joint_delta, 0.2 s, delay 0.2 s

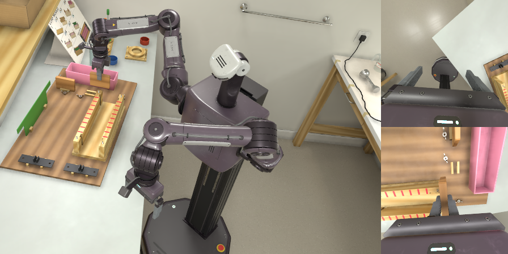R joints 46 140 -70 99 -73 29 -66, 107 -657 188, 0 -1 -100, -82 -58 0, 15. L joints 143 6 -127 79 -74 57 153, 510 53 327, 0 0 -100, 0 -100 0, 110. Torso joints 730. Base. Camera 990 457 1280, -61 -38 -69, -65 74 17

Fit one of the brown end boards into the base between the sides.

R567564525657467478582485 L498497501498501500502500 T501 B500500500
